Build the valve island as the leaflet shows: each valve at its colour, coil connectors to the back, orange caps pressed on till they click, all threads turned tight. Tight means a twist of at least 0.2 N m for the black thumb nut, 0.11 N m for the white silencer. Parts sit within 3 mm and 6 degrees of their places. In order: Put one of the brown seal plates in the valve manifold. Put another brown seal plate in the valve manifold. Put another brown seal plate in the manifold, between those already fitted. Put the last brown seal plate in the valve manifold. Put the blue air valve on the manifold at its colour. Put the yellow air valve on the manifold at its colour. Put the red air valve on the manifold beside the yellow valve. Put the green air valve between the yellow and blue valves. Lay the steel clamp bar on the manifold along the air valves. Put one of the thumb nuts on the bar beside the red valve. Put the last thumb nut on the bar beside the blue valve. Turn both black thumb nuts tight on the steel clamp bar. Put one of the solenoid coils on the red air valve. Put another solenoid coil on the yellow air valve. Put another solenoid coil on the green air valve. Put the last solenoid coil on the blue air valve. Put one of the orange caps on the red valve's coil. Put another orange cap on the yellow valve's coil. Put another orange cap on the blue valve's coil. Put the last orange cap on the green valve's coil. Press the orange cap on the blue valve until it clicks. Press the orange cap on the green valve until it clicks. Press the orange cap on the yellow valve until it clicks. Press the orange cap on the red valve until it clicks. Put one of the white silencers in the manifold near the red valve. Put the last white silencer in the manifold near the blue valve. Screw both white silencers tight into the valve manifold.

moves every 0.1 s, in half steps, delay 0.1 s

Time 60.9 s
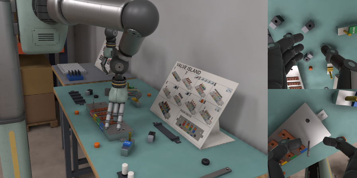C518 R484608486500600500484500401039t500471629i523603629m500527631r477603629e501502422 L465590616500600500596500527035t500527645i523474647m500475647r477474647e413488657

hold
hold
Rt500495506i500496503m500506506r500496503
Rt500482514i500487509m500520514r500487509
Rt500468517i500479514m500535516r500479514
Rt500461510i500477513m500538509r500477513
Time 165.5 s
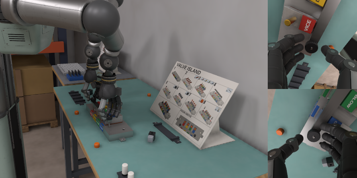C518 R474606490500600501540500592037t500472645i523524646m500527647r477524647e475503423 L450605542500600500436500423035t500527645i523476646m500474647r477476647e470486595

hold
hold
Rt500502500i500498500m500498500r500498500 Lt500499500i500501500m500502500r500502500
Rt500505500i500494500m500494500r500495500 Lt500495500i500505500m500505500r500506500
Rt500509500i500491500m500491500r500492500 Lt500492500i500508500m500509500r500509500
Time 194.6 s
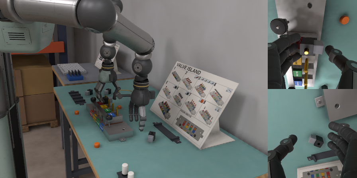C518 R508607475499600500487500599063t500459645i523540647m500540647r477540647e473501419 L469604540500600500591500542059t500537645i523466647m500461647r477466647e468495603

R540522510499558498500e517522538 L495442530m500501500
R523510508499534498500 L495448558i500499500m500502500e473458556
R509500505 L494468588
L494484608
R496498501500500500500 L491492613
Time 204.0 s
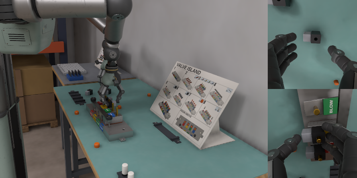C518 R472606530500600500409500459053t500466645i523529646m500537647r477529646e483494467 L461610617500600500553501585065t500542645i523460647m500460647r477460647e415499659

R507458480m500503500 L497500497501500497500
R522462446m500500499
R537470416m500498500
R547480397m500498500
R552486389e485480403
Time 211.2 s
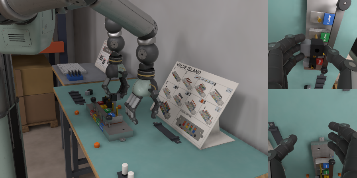C518 R509590457500600500409500459064t500459645i523540646m500540647r477540646e464483408 L479591517500600500411500454043t500530645i523477646m500469647r477477646e470479579

L497500503t500496499m500507498
L494506502r500499500
L493514503
L493516503m500509498
L495516504t500494499i500501500r500501500
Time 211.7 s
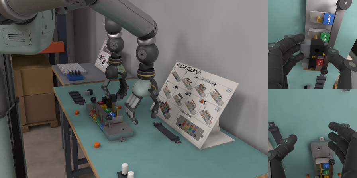C518 R509590457500600500409500459064t500459645i523540646m500540647r477540646e464483408 L479593517500600500411500454043t500530645i523477646m500469647r477476646e470480579

L499514503t500493499
L498516501t500493498m500510498
L496524501m500508499
L496532501t500494499
L497534503t500496499
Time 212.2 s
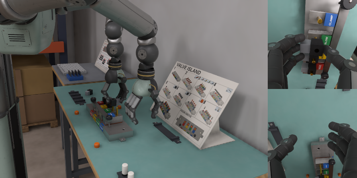C518 R509590457500600500409500459064t500459645i523540646m500540647r477540646e464483408 L479599517500600500411500454043t500529645i523477646m500469647r477477646e471484577

L497532503i500499500
L498520501m500508498r500499500
Lt500496499
hold
Lt500494499i500501500m500510499r500501500
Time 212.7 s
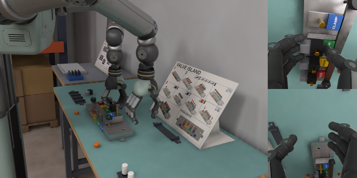C518 R509590457500600500409500459064t500459645i523540646m500540647r477540646e464483408 L479605517500600500411500454043t500529645i523477646m500469647r477477646e472489576

R499498498 Lt500495499m500508499
R500498485 Lt500498500i500501500m500503500r500501500
R501498470 L496500501500498500500t500501500i500499500m500499500r500499500
R500498452 Li500498500r500498500
R502498441e476518467 L498498501500500500500t500501500m500499500
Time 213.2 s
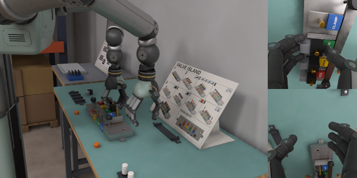C518 R510590452500600500409500459064t500459645i523540646m500540647r477540646e463483406 L479605517500600500411500454045t500530645i523477646m500467647r477477646e472489576

R502498445 Lt500502500i500498500m500499500r500498500
R501498459 Lt500504500i500496500m500497500r500496500
R499498481 Lt500507500i500491500m500493500r500491500
L498494505t500509500i500487501m500491500r500487501
L498478505t500508499i500488500r500488500
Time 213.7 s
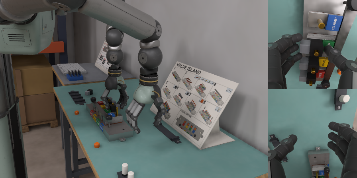C518 R511590441500600500409500459064t500459645i523540646m500540647r477540646e458486400 L479605517500600500411500454055t500535645i523470646m500463647r477470646e472489576

L495460509t500506500
L480454532500496500500t500503500m500500499
L464456562500488500500m500502500
L450478591500484500500m500502500
L445500604500482500500
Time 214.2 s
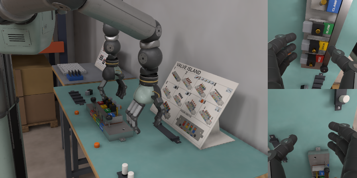C518 R511590441500600500409500459064t500459645i523540646m500540647r477540646e458486400 L474595526501600500414501449065t500541645i523460646m500459647r477460646e470482585

L442510609501480502500
L442514609501480502500
L442514607500482500500
L439514606500482500500e453526614
L439514606500482500500e435550627
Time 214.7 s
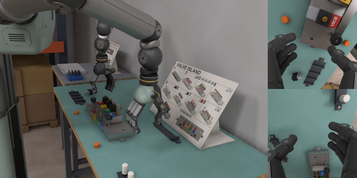C518 R511590441500600500409500459064t500459645i523540646m500540647r477540646e458486400 L458599556501600500425500434064t500541645i523460646m500460647r477460646e463483613

L440516608501480502500e415566631
L441516612501480502500e395556626
L442514609500482500500
L440514608500482500500
L441514605502480499500
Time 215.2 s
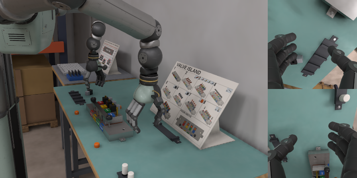C518 R511590441500600500409500459064t500459645i523540646m500540647r477540646e458486400 L443603586500600499438499422064t500541645i523460646m500460647r477460646e437495647

L444516598502480499500e339528571
L449518587500484500500e339532549
L462528567501488502500e390526522
L482534535e454520508
L494522511502498499500
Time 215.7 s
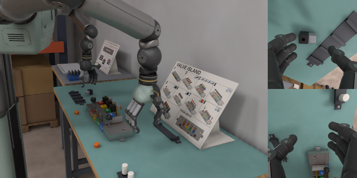C518 R510590441500600500409500459064t500459645i523540646m500540647r477540646e458486400 L430609609500600500450499414064t500541645i523460646m500460647r477460646e397502664

L501508502
hold
hold
hold
hold
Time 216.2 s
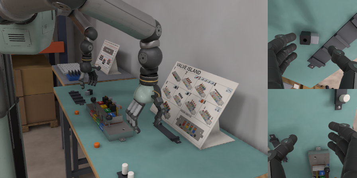C518 R511590441500600500409500459064t500459645i523540646m500540647r477540646e458486400 L430611609500600500450500413064t500541645i523460646m500460647r477460646e395504664

L499498498
R498498501 L500498496
hold
hold
hold
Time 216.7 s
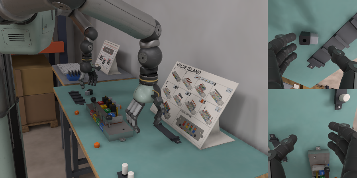C518 R511590441500600500409500459064t500459645i523540646m500540647r477540646e458486400 L431611609500600500450500413064t500541645i523460646m500460647r477460646e396504664

L502520506500498500500
L506540510500496500500
L504544509
L501536504
L497522499
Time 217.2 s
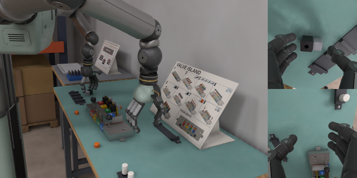C518 R511590441500600500409500459064t500459645i523540646m500540647r477540646e458486400 L432619611500600500452500412064t500541645i523460646m500460647r477460646e399505663

hold
hold
hold
Lt500498500i500502500m500502500r500502500
Lt500495500i500505500m500505500r500505500
Lt500491500i500509500m500508500r500509500
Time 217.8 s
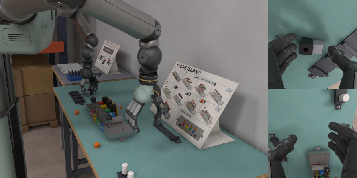C518 R511590441500600500409500459064t500459645i523540646m500540647r477540646e458486400 L432621610500600500452500412064t500541645i523460646m500460647r477460646e400506663

Lt500489500i500511500m500510500r500511500
Lt500499500i500500501m500501500r500501500
Lt500492498i500503500m500504499r500503499
Lt500483495i500509498m500510498r500509498
Lt500474491i500515497m500515497r500515497
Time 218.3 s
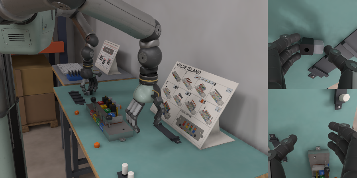C518 R511590441500600500409500459064t500459645i523540646m500540647r477540646e458486400 L432621610500600500452500412047t500533645i523468647m500468647r477468646e400506663

L498496501t500476492i500513497m500516497
L500480500i500509498m500522495r500509498
L504462494500494500500t500486496i500504500m500521496r500504500
L519448473500478500500t500492498i500499501m500520496r500500501
L541442451500462500500t500496500i500496502m500518497r500496502
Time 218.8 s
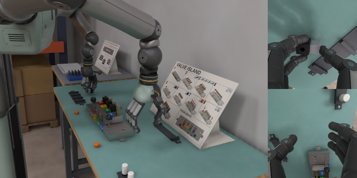C518 R511590441500600500409500459064t500459645i523540646m500540647r477540646e458486400 L432617610500600500453500412041t500522643i523484643m500463648r477484643e398505663

L559452431500448500500t500498501i500494502m500515498r500494502
L569468421501438502500t500499500i500494501m500513498r500494501e635490455
L574476415501432502500t500499500r500495501
L572476415502432499500t500499500i500497501m500510499
L571474413502430499500t500499500i500497501r500497501
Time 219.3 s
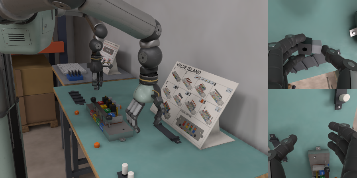C518 R511590441500600500409500459064t500459645i523540646m500540647r477540646e458486400 L448606592500600500501500400043t500527645i523477646m500466648r477477646e426503654

L566474413499432498500e597486425
L562474408499430498500t500498499m500507498e594472413
L557476406500430500500e588470409
Re503500503 L551476402500430500500e575468403
L546474400499430498500t500494499i500501500m500508499r500501500e564474401
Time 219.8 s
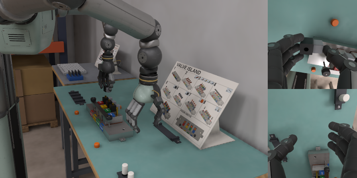C518 R511590441500600500409500459064t500459645i523540646m500540647r477540646e457486400 L467599567500600500562500422043t500530645i523475647m500469647r477475647e453498632

L537474399499430498500t500491497i500502499m500509498r500502499e554472399
L532474397499430498500t500490497i500503499r500503499e546478395
L529474394499430498500t500491498e539482392
L524476393500432500500m500511498e530480393
L524476393500432500500e522476394
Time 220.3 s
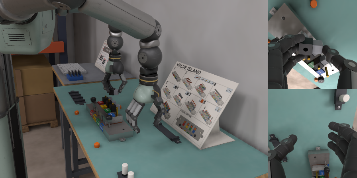C518 R511590441500600500409500459064t500459645i523540646m500540647r477540646e457486400 L478593538500600500597500477042t500528645i523477646m500468647r477477646e468491603

L524474393499432498500m500510498e514480391
L522478399499436498500t500494499i500499500e508490402
L517484409497442499500t500495499m500509498r500499500e501490405
L510506440497460499500e498498430
L506522472499478498500t500495499
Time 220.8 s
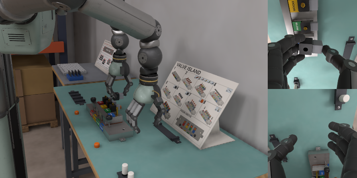C518 R511590441500600500409500459064t500459645i523540646m500540647r477540646e458486400 L484588509500600500593500537043t500528645i523477646m500468647r477477646e471486575

L501518493m500510498
hold
L497498503
hold
hold
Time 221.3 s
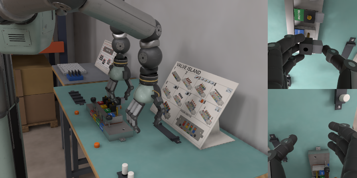C518 R511590441500600500409500459064t500459645i523540646m500540647r477540646e458486400 L485591505500600500589500546043t500528645i523477646m500468647r477477646e471488570

hold
L497498503
L498498505500498500500
hold
L497498503
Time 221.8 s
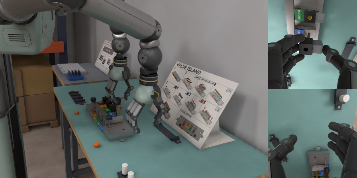C518 R511590441500600500409500459064t500459645i523540646m500540647r477540646e458486400 L485591505500600500589500546043t500528645i523477646m500468647r477477646e471488571

L496498501
hold
L496502501500502500500
L499510503500506500500
L499514503500506500500
L497514503
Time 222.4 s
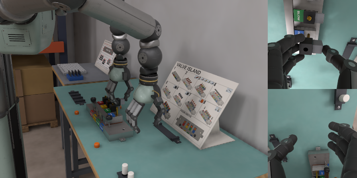C518 R511590441500600500409500459064t500459645i523540646m500540647r477540646e458486400 L485593505500600500590500544043t500528645i523477646m500468647r477477646e471488570

L496514501
L496516501
L498520501
L496528501t500493498
L496534501
